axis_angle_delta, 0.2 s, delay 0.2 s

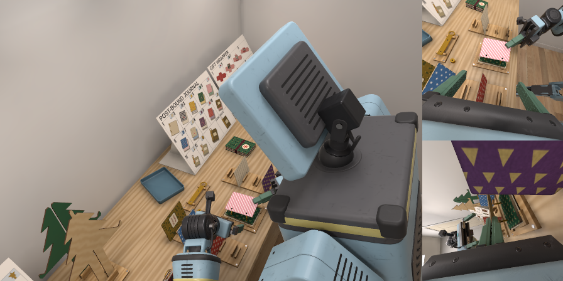R 321 -187 66, 70 69 -20, -10 -19 -98, 1. L 366 -14 130, 0 -70 -71, -100 0 1, 110. Base. Camera 21 598 1056, 40 -66 -64, -89 -46 -7

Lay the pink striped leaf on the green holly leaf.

right position: 0.0 0.1 -0.8; rotation: 0.84 0.05 0.55 0.6; gripper: 0.0
base: 0.0 0.0 0.0
